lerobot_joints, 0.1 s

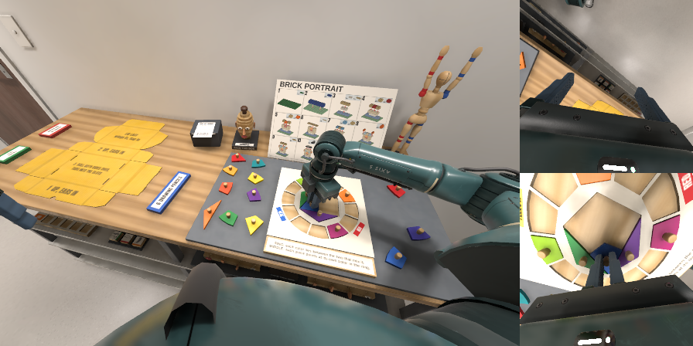R joints 50 55 -63 108 -112 91 129, 418 -262 50, -1 0 -100, -99 -15 1, 11. L joints 114 80 -103 114 -82 98 -146, 375 383 242, 0 0 -100, 0 100 0, 110. Torso joints 403. Base. Camera 108 -20 534, 69 -17 -71, -24 -97 0
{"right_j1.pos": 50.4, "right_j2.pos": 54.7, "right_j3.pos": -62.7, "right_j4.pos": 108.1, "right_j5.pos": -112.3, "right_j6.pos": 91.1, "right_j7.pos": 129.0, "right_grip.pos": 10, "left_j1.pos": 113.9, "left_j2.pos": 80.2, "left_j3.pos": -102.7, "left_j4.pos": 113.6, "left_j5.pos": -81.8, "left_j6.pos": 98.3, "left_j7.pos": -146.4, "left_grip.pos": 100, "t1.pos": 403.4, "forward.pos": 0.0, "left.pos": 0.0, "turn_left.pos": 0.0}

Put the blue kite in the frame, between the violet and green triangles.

{"right_j1.pos": 50.4, "right_j2.pos": 54.5, "right_j3.pos": -62.8, "right_j4.pos": 108.0, "right_j5.pos": -112.4, "right_j6.pos": 91.1, "right_j7.pos": 129.1, "right_grip.pos": 24, "left_j1.pos": 113.9, "left_j2.pos": 80.2, "left_j3.pos": -102.7, "left_j4.pos": 113.5, "left_j5.pos": -81.8, "left_j6.pos": 98.3, "left_j7.pos": -146.4, "left_grip.pos": 100, "t1.pos": 403.3, "forward.pos": 0.0, "left.pos": 0.1, "turn_left.pos": 0.0}
